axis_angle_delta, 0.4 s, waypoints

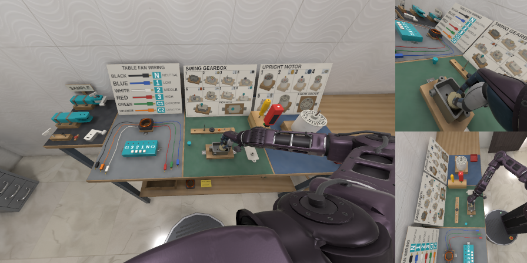R 418 -248 889, 2 26 -97, 98 18 6, 1, tips 13 29 104, 13 49 106, 6 37 58, -8 35 51, -18 33 46. Base. Head -17 52. Camera 122 -25 1448, 59 -18 -79, -29 -96 0

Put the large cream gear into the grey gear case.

position: 0.0 0.0 -0.7; gripper: 0.0; thumb: 0.0 0.6 -0.1; index: 0.1 -0.6 -0.2; middle: 0.0 0.0 0.0; ring: 0.0 -0.1 0.1; little: 0.0 0.0 0.0
base: 0.0 0.0 0.0
